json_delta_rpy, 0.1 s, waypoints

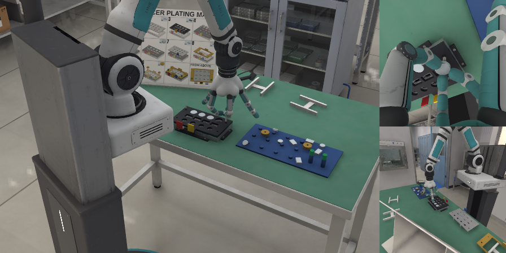R 463 4 64, 0 -1 -100, -92 -39 0, 19, tips 0 -17 133, 98 -32 141, 10 14 133, -11 14 133, -98 -32 141. Base. Camera -474 -977 919, 52 65 -56, 78 -63 -1

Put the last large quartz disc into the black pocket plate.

{"arm": {"position": {"x": -8.1, "y": 25.6, "z": -24.3}, "rotation": {"roll": 0.4, "pitch": 0.2, "yaw": -3.0}, "grip": 0.03, "thumb": {"thumb_x": 0.0, "thumb_y": 3.3, "thumb_z": -2.1}, "index": {"index_x": 4.2, "index_y": -1.5, "index_z": -3.5}, "middle": {"middle_x": -1.9, "middle_y": -2.5, "middle_z": -2.0}, "ring": {"ring_x": 1.6, "ring_y": -2.5, "ring_z": -1.9}, "little": {"little_x": -5.1, "little_y": -1.4, "little_z": -3.6}}, "base": {"forward": -0.1, "left": 0.5, "turn_left": 0.0}}
